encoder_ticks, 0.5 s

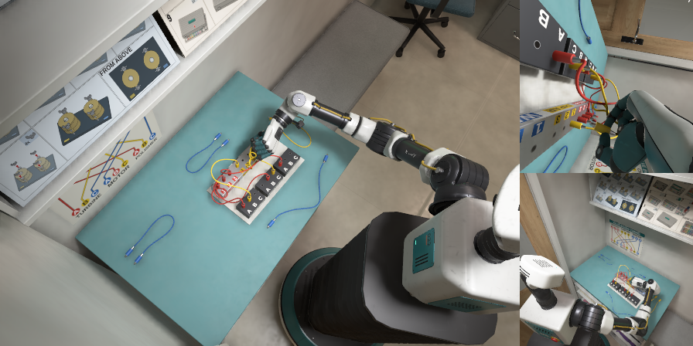R joints 18 41 79 103 -73 -139, 539 -330 117, 81 30 -51, -31 95 7, 1, tips 18 34 106, 19 55 109, 6 45 63, -10 42 56, -22 42 51. Torso joints 446. Base. Camera 442 261 1272, 4 -41 -91, -98 -20 5
2258,2511,2949,3215,1212,469,1,18,34,106,19,55,109,6,45,63,-10,42,56,-22,42,51,446,0,0,2048

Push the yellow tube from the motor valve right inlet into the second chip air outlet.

2350,2433,2820,3138,1173,418,0,19,44,100,21,40,101,6,45,63,-10,43,56,-22,42,51,446,0,0,2048
